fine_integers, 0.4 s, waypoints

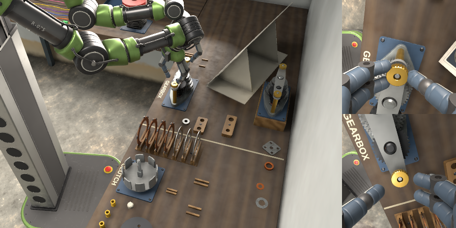R 518 92 979, 2 -2 -100, 90 -44 3, 35, tips 0 -26 146, 12 26 146, -12 26 147. L 562 252 947, -6 0 -100, 99 -11 -6, 19, tips 0 18 145, 12 -18 146, -12 -18 146. Base. Camera 609 -948 1863, -7 69 -72, 100 9 -1
51774,9215,97890,26433,16491,180,3491,0,-2633,14563,1152,2581,14641,-1152,2554,14660,56183,25195,94657,-23072,-20734,739,1887,0,1800,14475,1151,-1801,14575,-1152,-1794,14583,0,0,0

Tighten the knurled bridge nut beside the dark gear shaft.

52031,9244,95429,26433,16599,207,2662,0,-2466,14562,1152,2315,14699,-1152,2333,14707,56202,25240,94543,-23064,-20725,738,427,0,675,14076,1151,-755,14215,-1152,-913,14253,-4,-2,-2
